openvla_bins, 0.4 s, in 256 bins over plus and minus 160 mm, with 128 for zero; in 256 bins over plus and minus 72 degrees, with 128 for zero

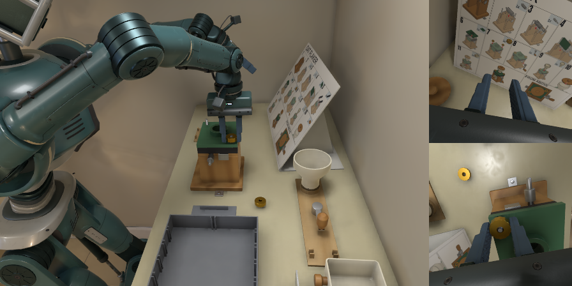R 45 -16 897, 8 86 51, -99 3 11, 29. L 117 -247 1100, 76 49 44, 17 50 -85, 29. Base. Camera 618, -8 -85 -52

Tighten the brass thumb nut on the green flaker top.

128 128 128 128 128 128 101 128 128 128 128 128 128 67 128 128 128
